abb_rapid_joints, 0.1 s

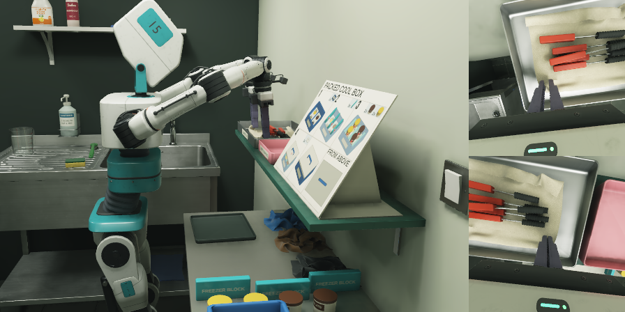R joints 120 16 -100 69 -67 95 -127, 533 -80 356, 11 0 -99, 0 -100 0, 2. L joints 116 26 -94 72 -73 102 -132, 534 153 355, 7 0 -100, 0 -100 0, 12. Torso joints 402. Base. Camera 178 -1683 673, 14 96 -24, 99 -14 1
T_ROB_R: MoveAbsJ [120.3,15.7,-99.9,69.1,-67.2,95.3,-127.5], vmax, fine, tool0;
T_ROB_R: g_MoveTo 1.8;
T_ROB_L: MoveAbsJ [116.2,25.6,-93.6,72.1,-72.7,101.7,-132.4], vmax, fine, tool0;
T_ROB_L: g_MoveTo 11.9;
Set_torso [401.5];
Set_base [0.0,0.0,0.0];

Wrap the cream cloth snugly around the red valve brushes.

T_ROB_R: MoveAbsJ [120.7,16.7,-99.9,71.3,-67.8,94.2,-126.4], vmax, fine, tool0;
T_ROB_R: g_MoveTo 0.0;
T_ROB_L: MoveAbsJ [116.1,25.6,-93.6,71.9,-72.7,101.8,-132.5], vmax, fine, tool0;
T_ROB_L: g_MoveTo 15.6;
Set_base [-0.1,0.0,0.0];
